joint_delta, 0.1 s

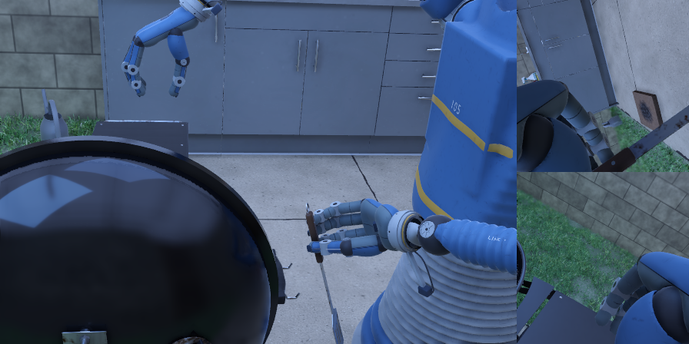R joints 130 14 25 77 -58 -26 45, 891 -196 929, 4 8 -100, 100 0 4, 60, tips 26 32 198, 38 118 200, 7 118 200, -22 119 194. L joints 17 74 121 132 -164 -5 -48, 500 192 684, 89 -26 -37, 33 94 12, 17, tips 27 -51 198, 38 -96 199, 7 -93 199, -22 -89 193. Torso joints 124. Camera 805 1404 1469, -11 -89 -44, -99 10 5

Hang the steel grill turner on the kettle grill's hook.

R501499500500500500501499t500500500i500500500m500500500r500500500 L383477600478483533460485t500469489i499520493m501509496r500504498
